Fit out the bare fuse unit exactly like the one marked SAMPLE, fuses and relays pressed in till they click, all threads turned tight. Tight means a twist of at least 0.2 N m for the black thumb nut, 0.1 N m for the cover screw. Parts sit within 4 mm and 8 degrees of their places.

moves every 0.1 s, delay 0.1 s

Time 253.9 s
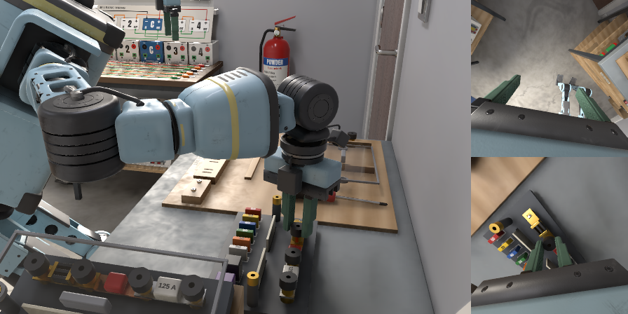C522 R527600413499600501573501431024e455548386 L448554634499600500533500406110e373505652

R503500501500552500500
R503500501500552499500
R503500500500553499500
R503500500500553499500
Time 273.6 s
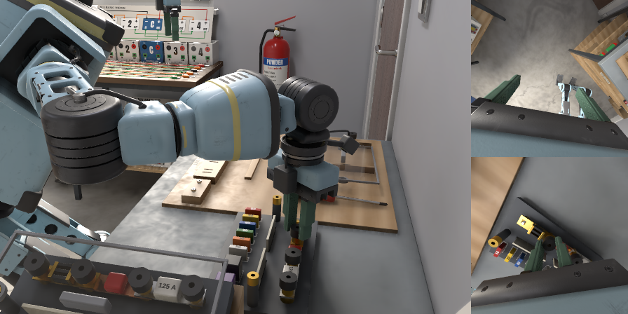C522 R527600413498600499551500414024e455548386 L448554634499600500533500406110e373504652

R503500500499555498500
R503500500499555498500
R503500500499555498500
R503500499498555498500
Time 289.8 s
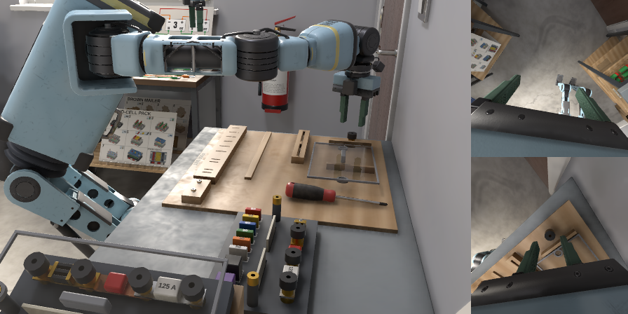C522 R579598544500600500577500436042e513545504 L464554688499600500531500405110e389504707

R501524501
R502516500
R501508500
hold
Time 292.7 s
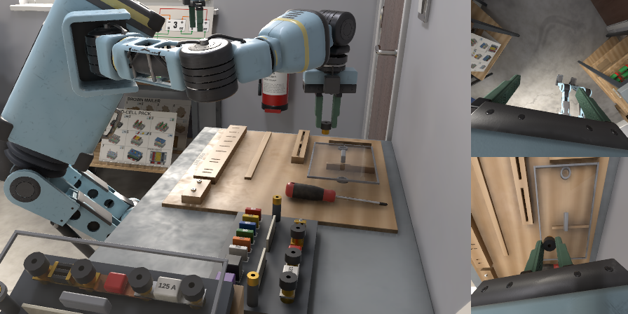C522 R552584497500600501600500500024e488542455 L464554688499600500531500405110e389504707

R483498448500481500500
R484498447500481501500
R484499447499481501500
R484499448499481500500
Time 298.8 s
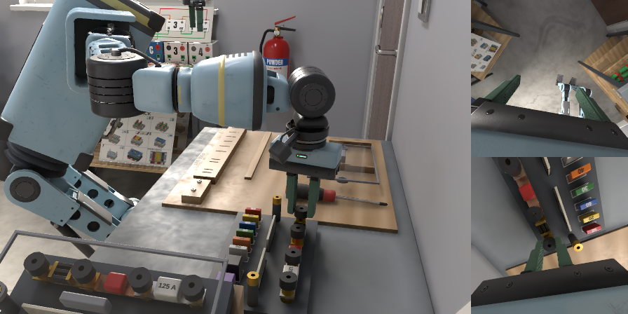C522 R531599428499600500412499548024e454544435 L464554688499600500531500405110e389504707

R500500500500555499500
R500500500500552499500e499503500 Le501500500
R500500500499532500500
R500500500499512500500
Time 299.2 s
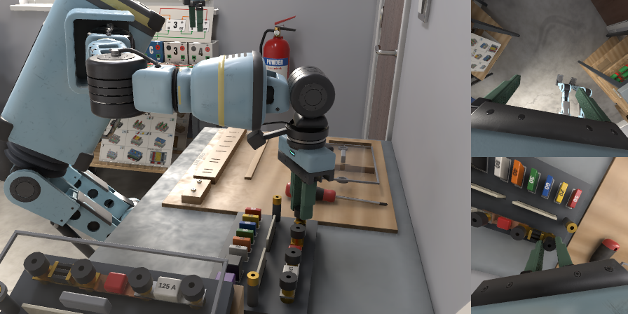C522 R531599428499600500469500595024e454544435 L464554688499600500531500405110e389504707

hold
hold
R500500500500477500510
R500500500500454500500
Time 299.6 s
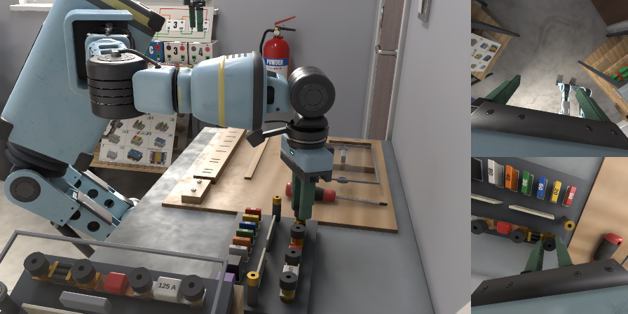C522 R531599428499600500470500595024e454544435 L464554688499600500531500405110e389504707

R500500500500446500500
R500500500500445500500
R500501500500445500500
R500500500501445500500
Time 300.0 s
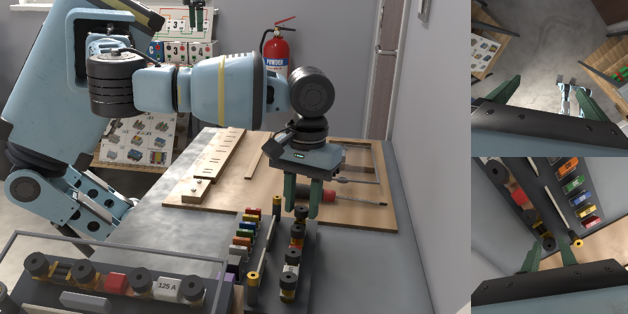C522 R531600428499600500410500544034e454544435 L464554688499600500531500405110e389504707

R500500500501445500500
R500500500500445500500e500503500
R500500500500445500500
R500500500500445500500
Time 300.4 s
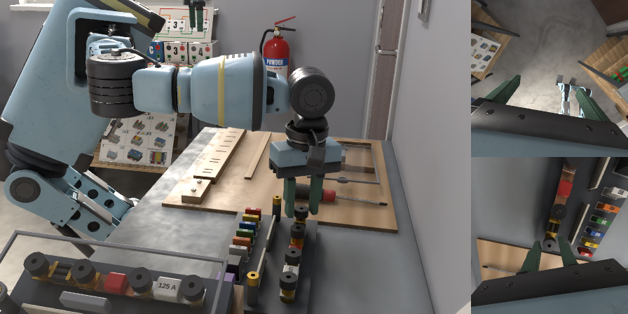C522 R531600428499600500407499464034e454544435 L464554688499600500531500405110e389504707

R500500500500445500500
R500500500500445500500
R500500500500445500500
R500500500500445500500
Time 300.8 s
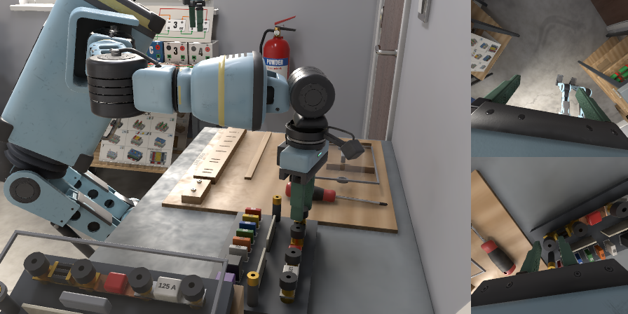C522 R531600428499600500463500407034e454544435 L464554688499600500531500405110e389505707

R500500500500445501500
R500500500501446501500
R500500500501446500500e500503500 Le500500501
R500500500501445500500
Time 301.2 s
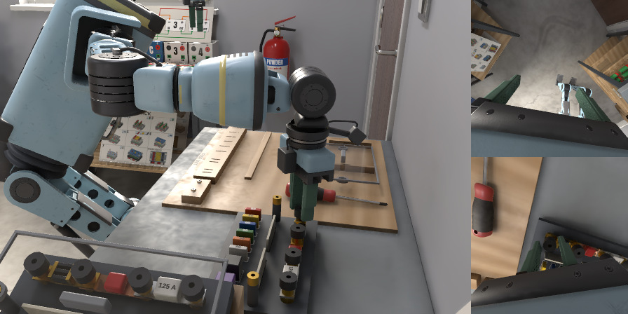C522 R531600428499600500542501409034e454543435 L464554688499600500531500405110e389505707

R501499500500445500500
R500501500500445500500
R500500500500445500500
R499500500500445500500
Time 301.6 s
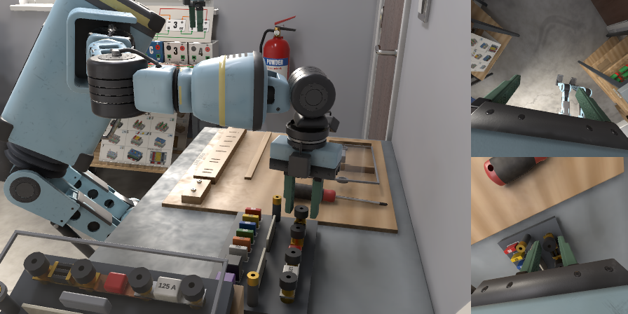C522 R531600428499600500595501470034e454544435 L464554688499600500531500405110e389505708

R500500500500445500500
R500500500501445501500
R500500500500445501500e501503500 Le500500501
R500500500500445500500
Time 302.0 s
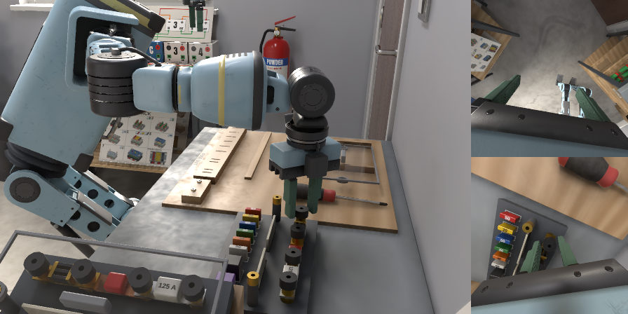C522 R531600428499600500587501550034e454543435 L464554688499600500531500405110e389505708

R501500500501445500500
R500501500500449501500
R500500500500468500500
hold
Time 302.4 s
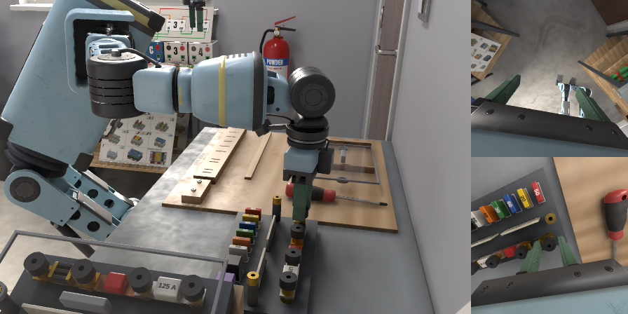C522 R531600428499600499529501596034e454544435 L464554688499600500531500405110e389505708

hold
R500500500500500500500
hold
R500500500500504500487
R500500500500523500500
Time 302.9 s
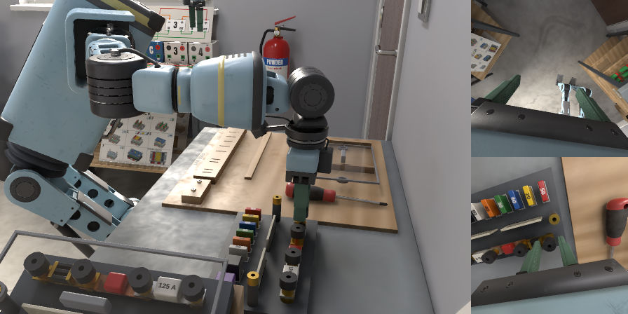C522 R531600428499600500525501597034e454544435 L464554688499600500531500405110e389505708

R500500500500543500500
R500500500500553500500
R500500500500555500500
R500500500500555499497e500502499
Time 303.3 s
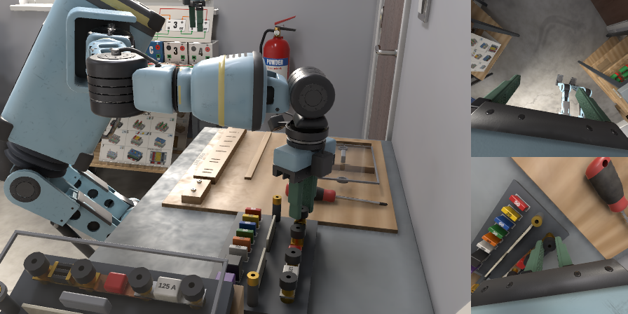C522 R531600428499600500578501563024e454543435 L464554688499600500531500405110e389505708

R500500500499555499500 Le499497498
R500500500499555500500
R500500500500555500500
R500500500500555499500e500503500 Le500499500
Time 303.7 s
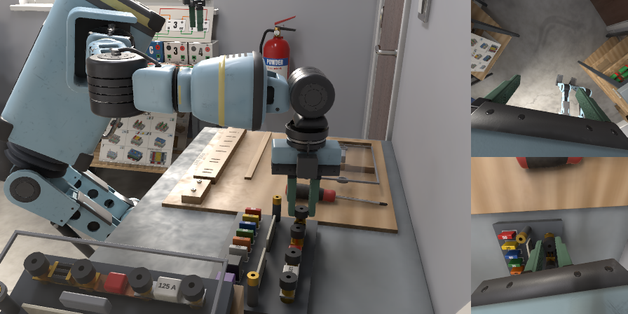C522 R531600428499600500599501486024e454543435 L464554688500600500531500405110e389504707

R500500500500555499500
R500500500500555499500
R500500500500555500500
R500500500500555500500
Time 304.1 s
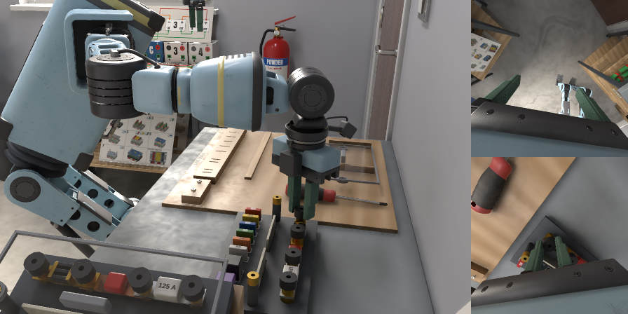C522 R531600428500600500557500418024e454544435 L464554688499600500531500405110e389503707

R500500500499555500500
R500500500499555500500
R500500500499555499500
R500500500499555499500
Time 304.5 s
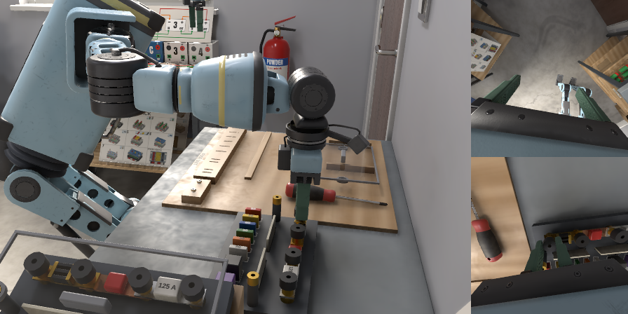C522 R531600428499600500478500402024e454544435 L464554688499600500531500405110e389504707

R500500500500555500500e501503499
R500500500500555500500
R500500500500555500500
R500500500500555500500
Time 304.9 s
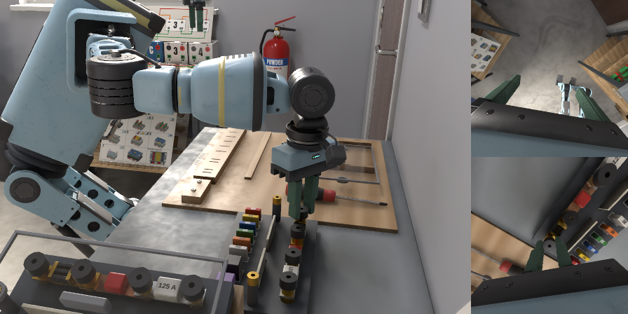C522 R531600428499600500414499450024e454544435 L464554688499600500531500405110e389504707

R500500500499555500500
R500500500499555500500
R500500500500555499500
R500500500500555499500
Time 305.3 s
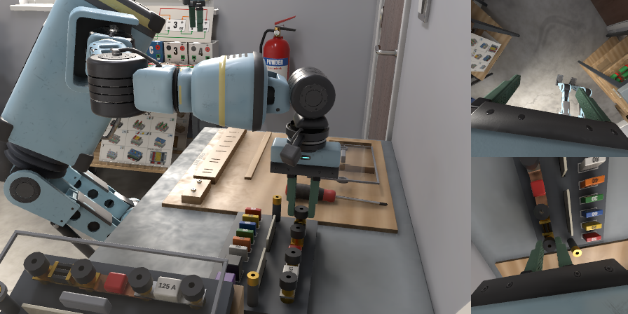C522 R531600428499600500404499529024e454544435 L464554688499600500531500405110e389504707

R500500500499555500500e500503500 Le500500501
R500500500499555500500
R500500501500551499500
R500500500500532499500
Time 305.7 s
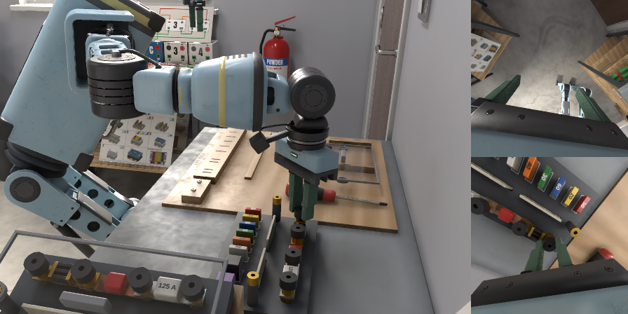C522 R531600428499600500456500590024e454544435 L464554688499600500531500405110e389504707

hold
hold
R500500500500500500500
R500500500500496500510
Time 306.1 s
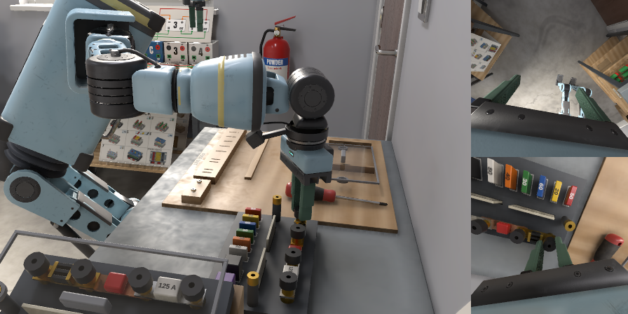C522 R531600428500600500473500596024e454544435 L464554688499600500531500405110e389504707

R500500500500477500500
R500500500500457500500
R500500500500447501500
R500500500500445501500
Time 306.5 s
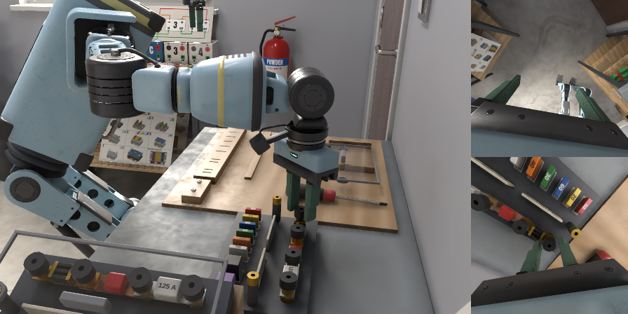C522 R531600428500600500435500576034e454544435 L464554688499600500531500405110e389504707

R501500500500445500500
R500500500500445500500e499503500 Le500499500
R500500500500445500500
R500500500500445500500
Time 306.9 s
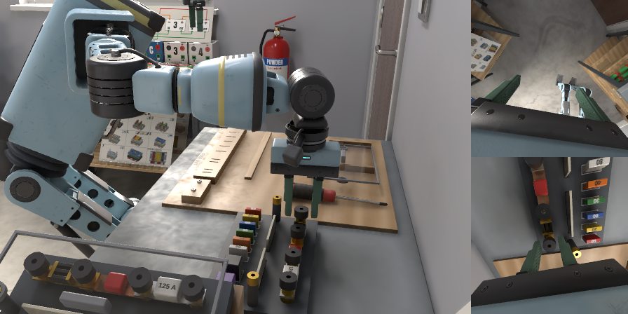C522 R531600428500600499400500504034e454544435 L464554688499600500531500405110e389504707

R499501500500446501500
R500500500500446500500
R501499500500445500500
R500500500500445500500
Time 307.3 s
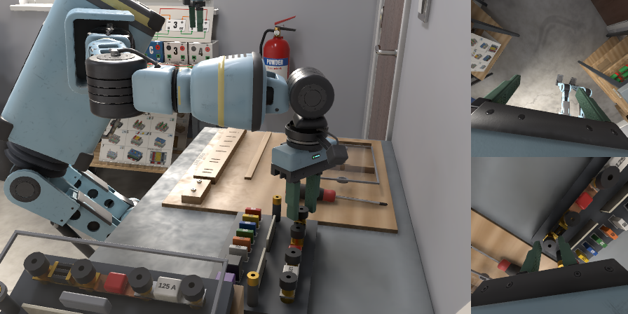C522 R531600428500600499429499430034e454544435 L464554688499600500531500405110e389504707

R500500500500445500500
R500500500500445501500
R500500500500445501500e501503500
R500500500500445500500
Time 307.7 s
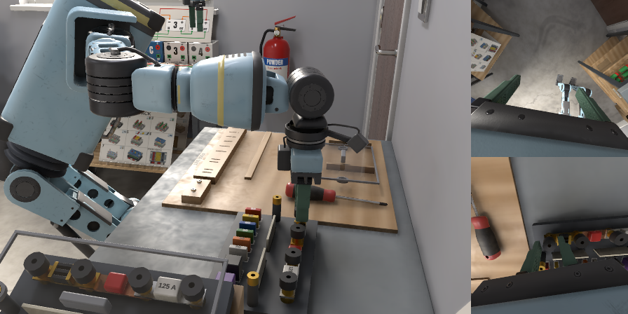C522 R531600428500600499503499400034e454543435 L464554688499600500531500405110e389504707

R500500500500445500500
R500499500501445501500
R500500500501445501500
R500501500500446500500
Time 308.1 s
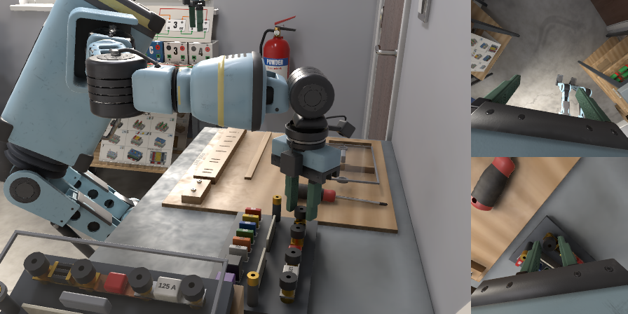C522 R531600428500600500576500434034e454544435 L464554688500600500531500405110e389504707

R500500500500446500500
R500499500500445500500
R500500500500445500500e500503500 Le500500501
R500500500500445500500
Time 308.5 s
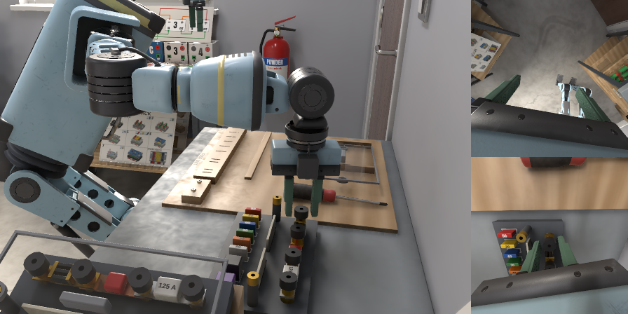C522 R531600428500600500599500510034e454543435 L464554688499600500531500405110e389504707

R501500500500445501500
R499501500500445501500
R500500500500445500500
R500500500500449500500
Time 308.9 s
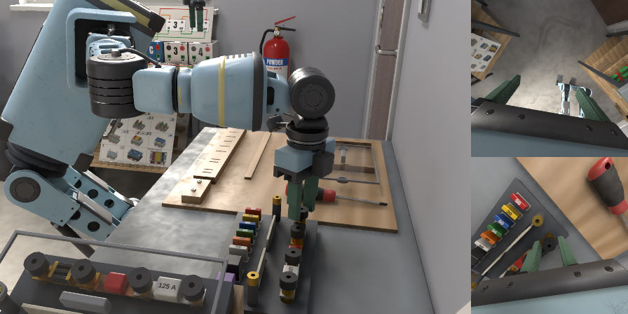C522 R531600428500600500560500580034e454544435 L464554688499600500531500405110e389504708

R500500500500468501500
hold
R500500500500498500500
hold
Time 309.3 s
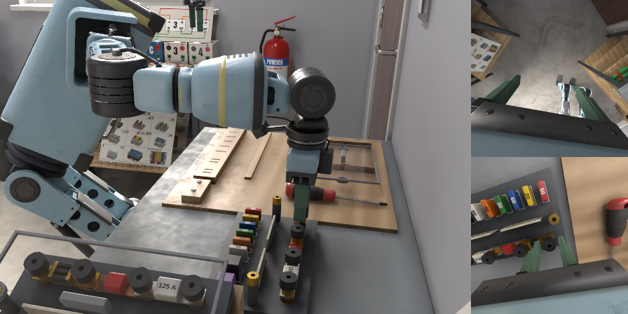C522 R531600428499600500525501597034e454544435 L464554688499600500531500405110e389504708

hold
R500500500500524500487
R500500500500546500500
R500500500499554499500e500503500 Le500499500
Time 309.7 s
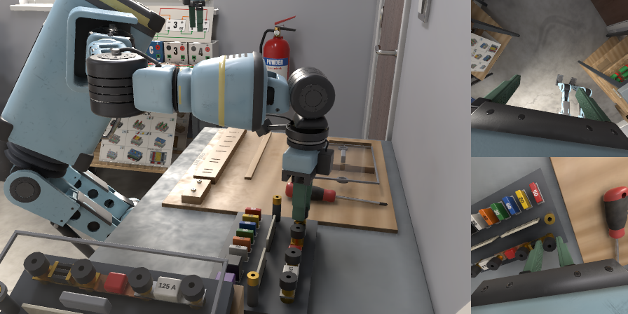C522 R531600428499600500547501588024e454544435 L464554688499600500531500405110e389504708

R500500500499555499500
R500500500500555500500
R500500500500555500500
R500500500500555500500
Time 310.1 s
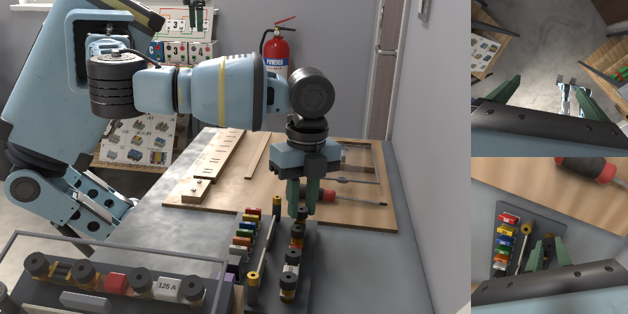C522 R531600428499600500596501526023e454544435 L464554688499600500531500405110e389504708

R500500500499555499500
R500500500499555499500
R500500500500555500500
R500500500500555500500
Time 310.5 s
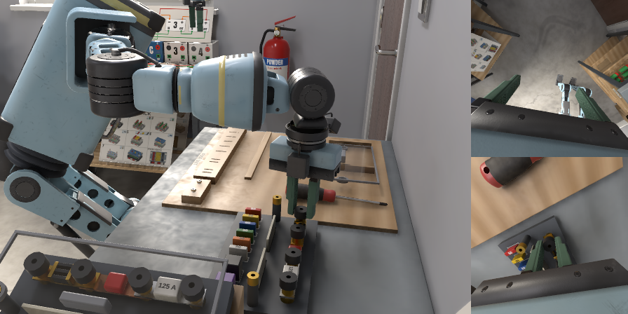C522 R531600428499600499585500447023e454544435 L464554688499600500531500405110e389504708

R500500500499555500500e500503500 Le501500500
R500500500499555500500
R500500500499555499500
R500500500499555499500
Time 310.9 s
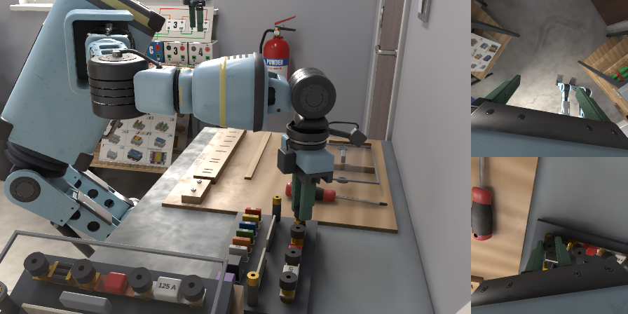C522 R531600428499600499519500402023e454544435 L464554688499600500531500405110e389504708

R500500500500555500500
R500500500500555500500
R500500500499555500500
R500500500499555500500
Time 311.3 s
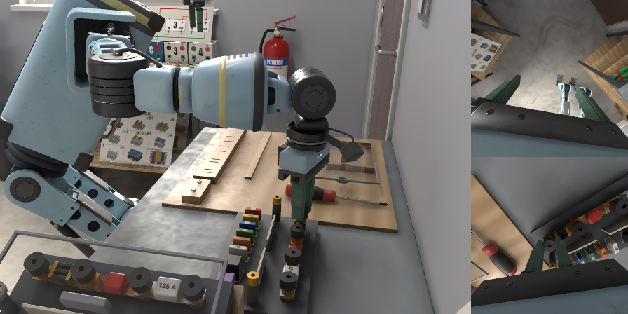C522 R531600428499600500441499419023e454544435 L464554688499600500531500405110e389504708

R500500500499555500500
R500500500499555500500e499503500 Le500500500
R500500500499555499500
R500500501500555499500
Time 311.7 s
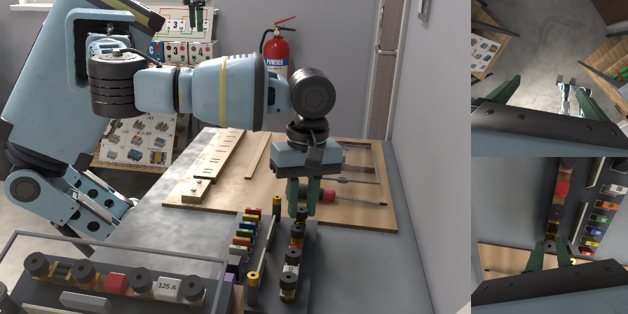C522 R531600428499600500401499489023e454544435 L464554688499600500531500405110e389504708

R500500500500555500500
R500500500500555500500
R500500500500555500500
R500500500500555500500
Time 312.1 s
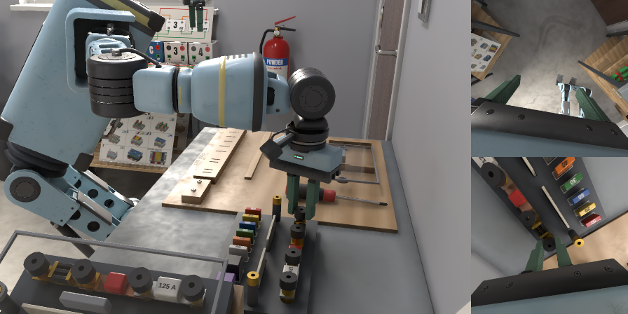C522 R531600428499600500424499565023e454544435 L464554688499600500531500405110e389504708

R500500500499551500500
R500500500499532500500
hold
R500500500500502500500
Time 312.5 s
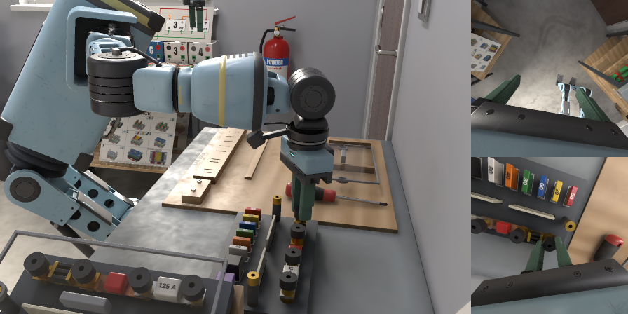C522 R531600428499600500473500596023e454543435 L464554688499600500531500405110e389504708

hold
hold
R500500500500477500511e500503499
R500500500500454500500
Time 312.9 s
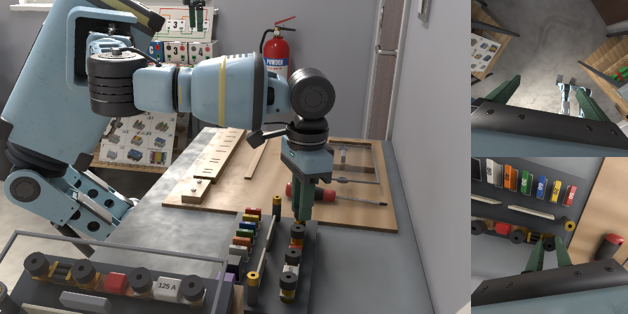C522 R531600428499600500470500595024e454543435 L464554688499600500531500405110e389504708

R500500500501445500500
R500500500501445500500
R500500500500445500500
R500500500500445500500
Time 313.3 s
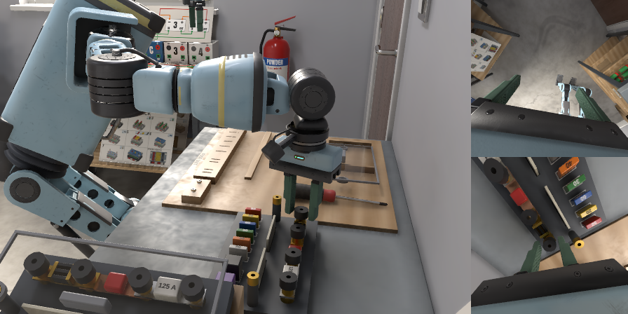C522 R531600428499600500410499544034e454544435 L464554688499600500531500405110e389505708

R500500500500445500500
R500500500501445500500
R500500500501445500500e500503500 Le500500501
R500500500500446500500
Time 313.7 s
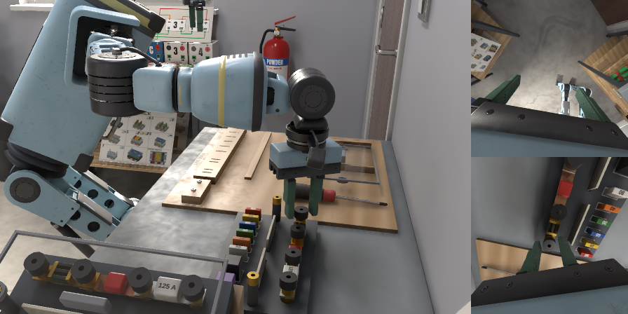C522 R531600428499600500407499464034e454543435 L464554688499600500531500405110e389505708

R501500501500445500500
R499501500500445501500
R500500500501445500500
R500500500501445500500
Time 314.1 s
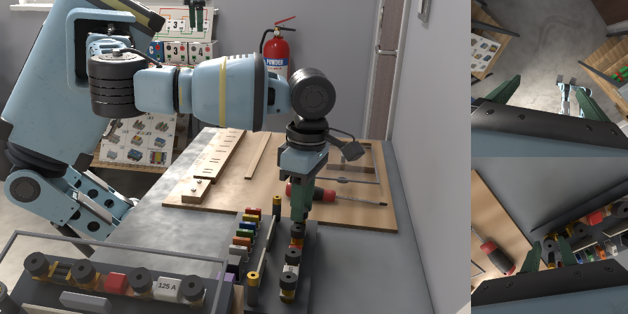C522 R531600428499600500463500407034e454544435 L464554688499600500531500405110e389505708

R500500500500445500500
R500500500500445500500
R500500500501445500500e500502499
R500500500501446500500 Le499497499
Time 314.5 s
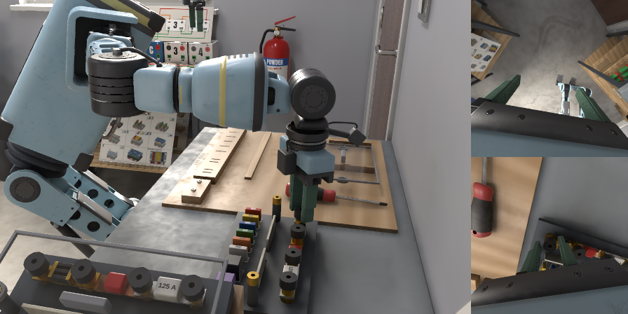C522 R531600428499600500543500410034e454543435 L464554688499600500531500405110e389505708

R500500500501445500500e500501499
R500500500500445500500
R500500500500445500500
R500499500500445500500
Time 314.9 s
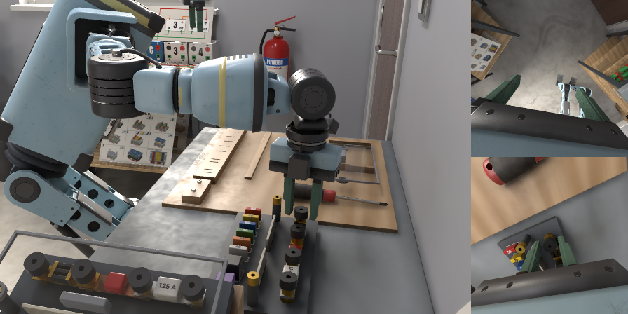C522 R531600428499600500595501470034e454544435 L464554688499600500531500405110e389504707

R500500499501445500500
R500500499501445500500
R500500500500445500500
R500500501500446500500e500503500 Le500500501
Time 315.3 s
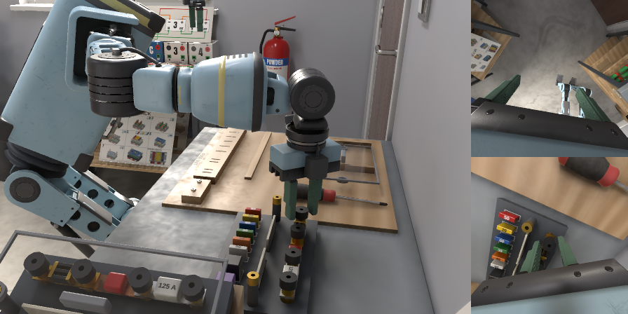C522 R531600428499600500587501550034e454543435 L464554688499600500531500405110e389504707

R500500500500446501500
R501500500500449500500
R499501500500468500500
R500500500500488500500
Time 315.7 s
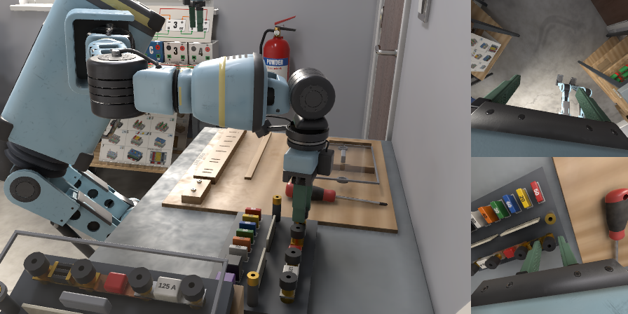C522 R531600428499600500529501596034e454544435 L464554688499600500531500405110e389504708

R500500500
hold
R500500500500504500487
R500500500500523500500
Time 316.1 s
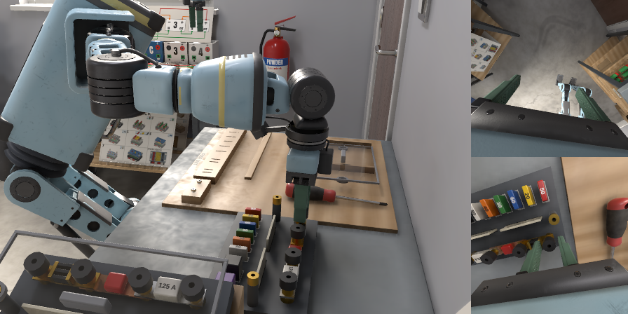C522 R531600428499600499525501597034e454544435 L464554688499600500531500405110e389504708

R500500500500544500500
R500500500500553500500
R500500500500554499500
R500500500500555499500
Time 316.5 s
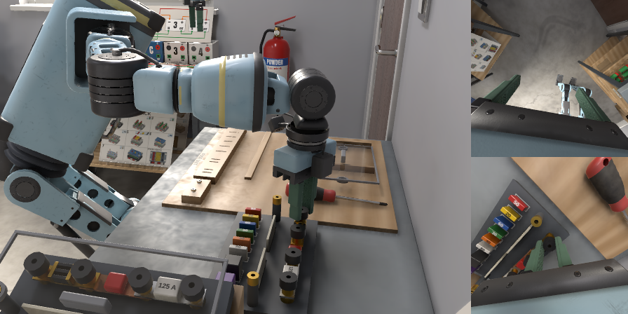C522 R531600428499600500578501563023e454544435 L464554688499600500531500405110e389504708

R500500500500555500500e500503500
R500500500500555500500 Le500498499
R500500500499555500500e500501499
R500500500499555499500
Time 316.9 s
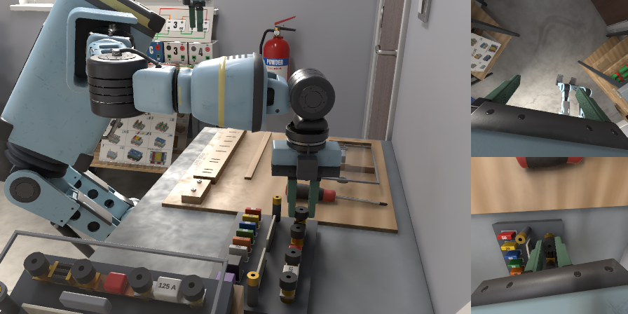C522 R531600428499600500599501486023e454544435 L464554688500600500531500405110e389504708

R500500500499555499500
R500499500500555500500
R500499500500555500500
R500499500499555499500
